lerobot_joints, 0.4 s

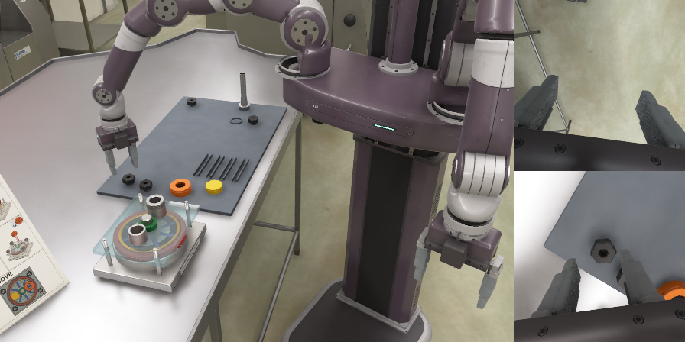R joints 53 59 26 61 0 33 -120, 350 -569 880, 0 0 -100, -92 38 0, 49. L joints 21 26 27 108 0 19 -21, 377 311 993, 0 0 -100, 0 100 0, 94. Torso joints 828. Base. Camera 1026 430 1630, -64 -52 -56, -61 79 -3
{"right_j1.pos": 52.8, "right_j2.pos": 59.3, "right_j3.pos": 26.2, "right_j4.pos": 60.9, "right_j5.pos": 0.0, "right_j6.pos": 33.4, "right_j7.pos": -120.3, "right_grip.pos": 53, "left_j1.pos": 21.2, "left_j2.pos": 26.0, "left_j3.pos": 27.1, "left_j4.pos": 107.8, "left_j5.pos": 0.1, "left_j6.pos": 19.1, "left_j7.pos": -21.3, "left_grip.pos": 100, "t1.pos": 827.8, "forward.pos": 0.0, "left.pos": 0.0, "turn_left.pos": 0.0}

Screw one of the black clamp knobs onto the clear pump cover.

{"right_j1.pos": 53.1, "right_j2.pos": 64.0, "right_j3.pos": 26.7, "right_j4.pos": 58.3, "right_j5.pos": 0.0, "right_j6.pos": 30.6, "right_j7.pos": -120.5, "right_grip.pos": 50, "left_j1.pos": 21.3, "left_j2.pos": 26.1, "left_j3.pos": 27.1, "left_j4.pos": 107.8, "left_j5.pos": 0.1, "left_j6.pos": 19.1, "left_j7.pos": -21.4, "left_grip.pos": 100, "t1.pos": 827.8, "forward.pos": -0.2, "left.pos": 0.0, "turn_left.pos": 0.0}
